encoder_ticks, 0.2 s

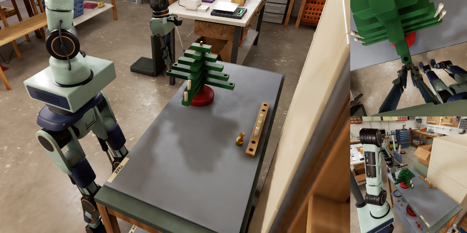R joints -46 11 9 125 -13 40 63, 287 296 175, 14 0 -99, 2 -100 0, 12. Torso joints 438. Base. Camera 750 -615 707, -33 69 -64, 91 42 -1
1527,2170,2146,3475,1900,2502,2760,12,438,0,0,2048

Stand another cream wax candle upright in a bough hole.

1525,2181,2144,3483,1893,2481,2767,8,438,0,0,2048
